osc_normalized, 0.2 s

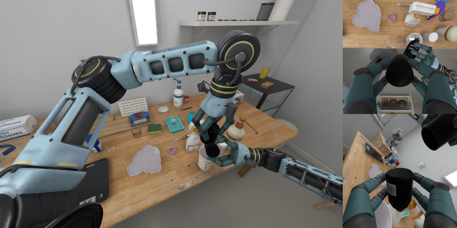R 451 -13 212, -18 98 0, 56 10 82, 46, tips 18 -32 131, 19 31 131, -19 31 131, -19 -31 131. L 408 17 353, 1 0 -100, 71 -71 0, 32, tips 19 24 130, 19 -24 131, -19 -25 131, -19 25 131. Base. Head 23 39. Camera 133 33 620, 71 30 -63, 39 -92 0

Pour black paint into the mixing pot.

[0.032, -0.014, -0.017, -0.071, 0.392, 0.002, 0.45, 0.000, 0.000, 0.000, 0.000, 0.000, 0.000, 0.000, 0.000, 0.000, 0.000, 0.000, 0.000, 0.000, 0.000, 0.000, 0.000, 0.000, 0.000, 0.70, 0.000, 0.000, 0.000, 0.000, 0.000, -0.006, 0.000, 0.000, -0.006, 0.000, 0.000, -0.006, 0.000, 0.000, 0.000, 0.000, 0.000]
